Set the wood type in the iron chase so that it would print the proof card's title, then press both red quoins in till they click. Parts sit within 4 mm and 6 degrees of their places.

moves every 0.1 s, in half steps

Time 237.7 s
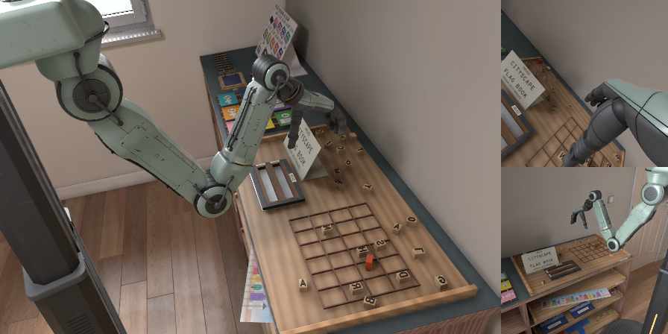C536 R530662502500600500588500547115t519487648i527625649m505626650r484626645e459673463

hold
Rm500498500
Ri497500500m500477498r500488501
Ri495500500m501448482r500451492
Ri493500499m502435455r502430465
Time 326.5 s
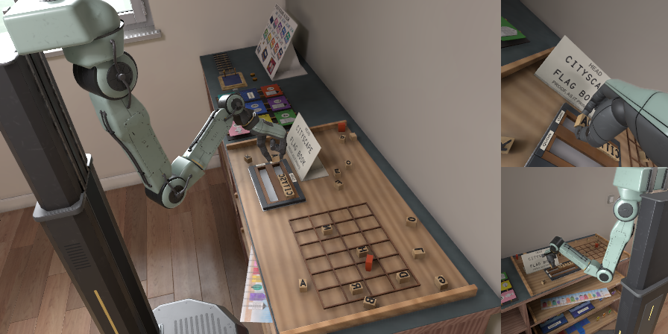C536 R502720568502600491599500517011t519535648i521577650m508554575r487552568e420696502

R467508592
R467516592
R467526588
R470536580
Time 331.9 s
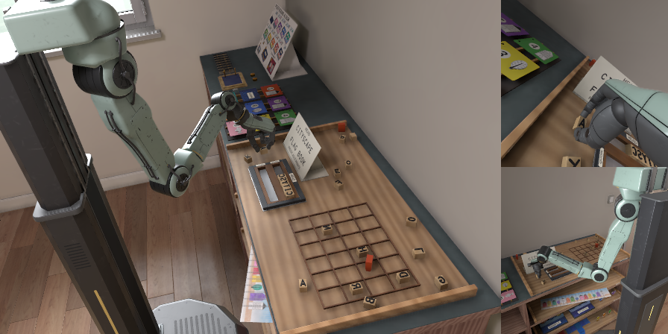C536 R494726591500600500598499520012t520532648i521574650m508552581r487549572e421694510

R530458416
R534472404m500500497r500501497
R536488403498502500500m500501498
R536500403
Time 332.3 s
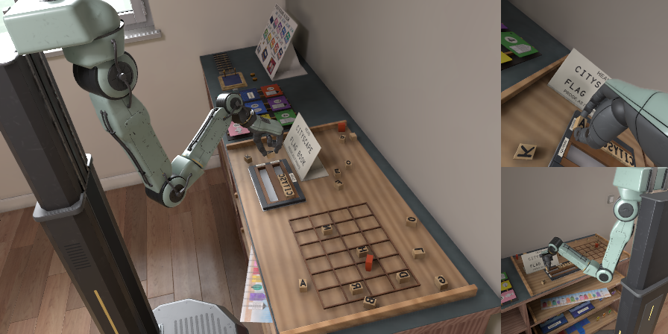C536 R501720571500600501598500520012t520532648i521574650m509553577r487550569e419696501

R532510416m500502499r500501499
R523518435
R515518460
R507510485498502500500
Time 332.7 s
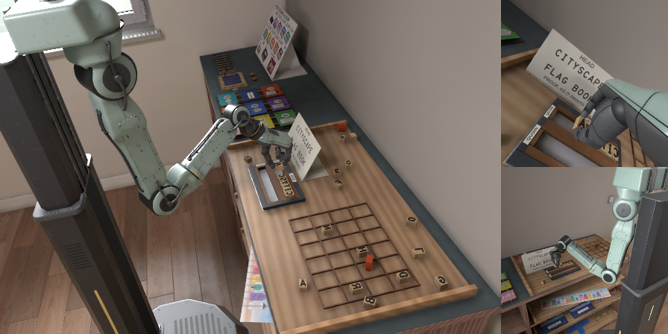C536 R506722556500600500598500519013t520532648i521574650m509554576r487551568e415697495

hold
hold
hold
R500510498500502500500
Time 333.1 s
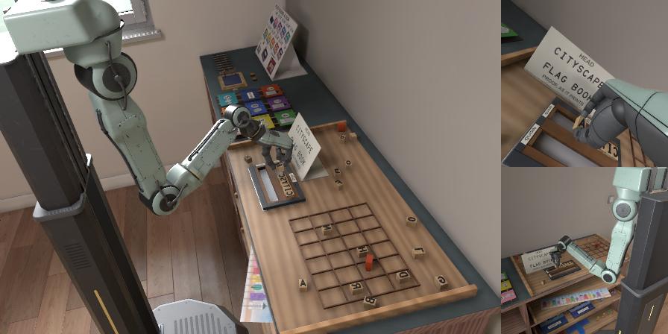C536 R506723556500600500598500519013t520532648i521574650m509554576r487551568e416697495

R500520498500504500500
R500522500t502511498i501490498
R502518502
R500514498
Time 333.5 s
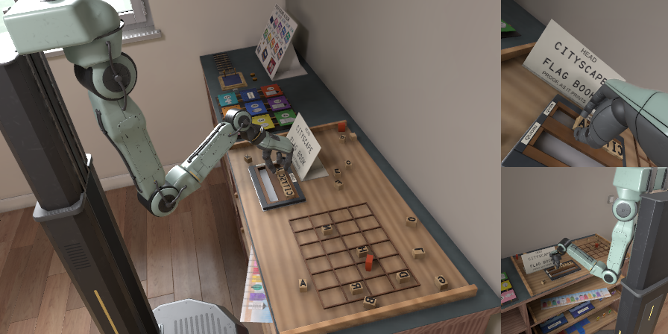C536 R506727556500600500599500517013t520532648i521574650m509554576r487551568e415697495

R501508494
R501504494
R501502496
hold
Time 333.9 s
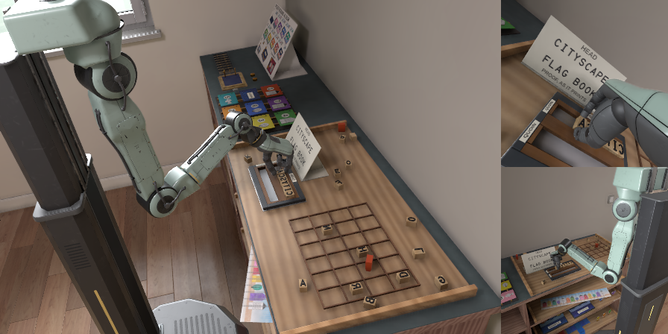C536 R507728555500600500599500517013t520532648i521574650m509554576r487551568e414697494

hold
R500502500t501508498i501492497
R500504500t500503499i500497499
Rt500499500i500501500
hold
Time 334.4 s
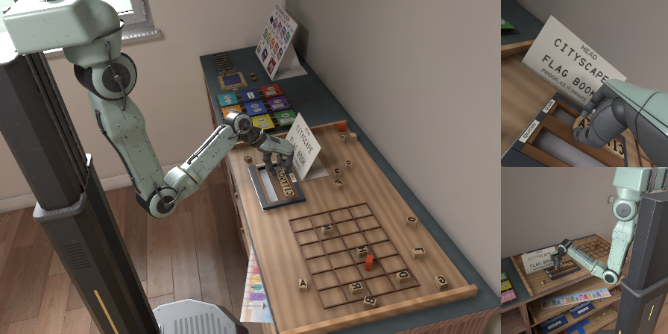C536 R507729555500600500599500517014t520531648i521574650m509554576r487551568e414697494

Ri500502500
Rt501500500
R500502500t500498500i499505500
R500498500t500494500i498510500m500498503r500499503
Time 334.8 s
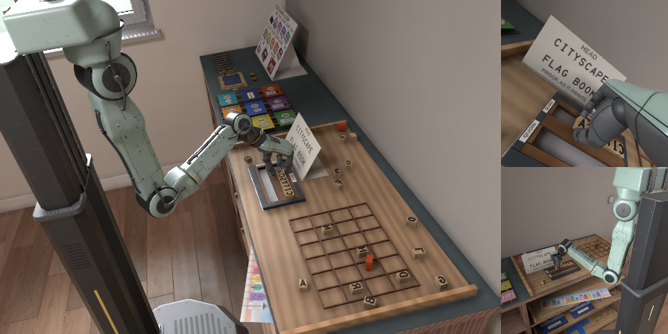C536 R507729555500600500599500517016t520530649i521576650m509554576r487551568e414697494

R500492500t500494500i499511500m500499504r500498507
R502480500t500497500i499507500m499499509r500497508
R502462500t500501500i500501500m499499509r500498508
R506444503502502500500t500503500i500498500m500499508
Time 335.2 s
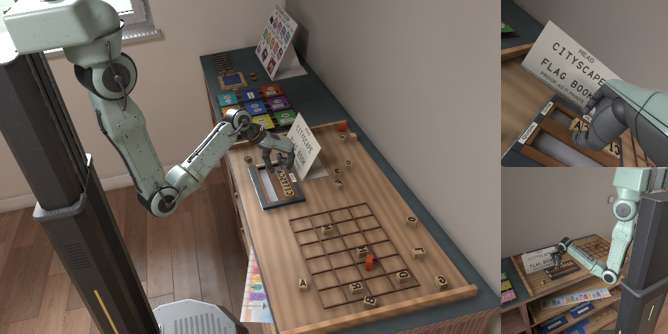C536 R507724555500600500599500517025t520525649i520586650m508552584r487548576e415697495

R514424511502506500500r500500503
R528410517502508502500t500502500m500501503r500500502
R544410528506510501500
R557420536508514501500
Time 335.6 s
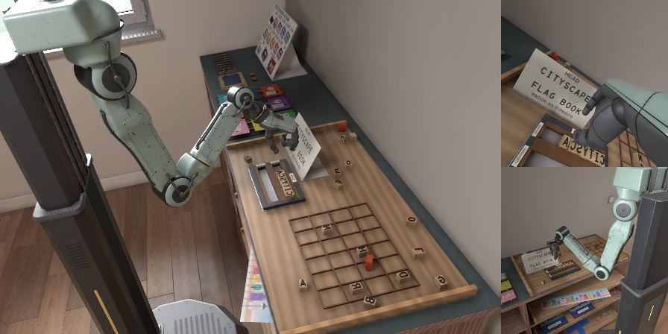C536 R513706559500600503599499511021t520528649i520584650m508552589r487548579e426694504

R570438544508520501500
R579452550508522501500
R584470554510522500500
R586486557511524498500
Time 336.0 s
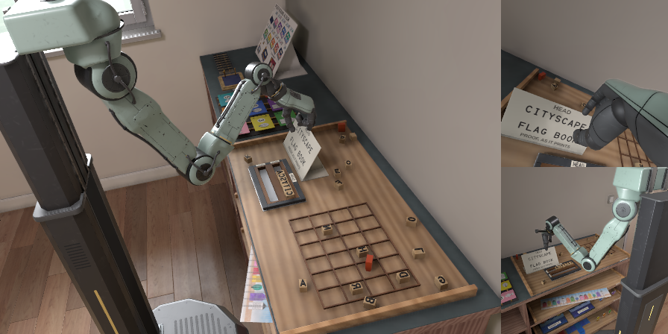C536 R530695570500600510600501495021t520528649i520584650m508553589r487548580e444687517

R586502557511524498500
R586514557513522496500
R582528556513522496500
R578538555511522496500
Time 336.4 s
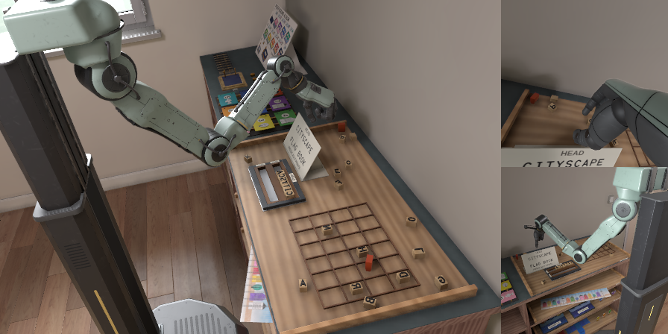C536 R549697583503598518597501477021t520528649i520584650m508553589r487548580e456677527

R568548554509518495500
R559554548507516495500
R548560542507512495500
R539562535505510495500
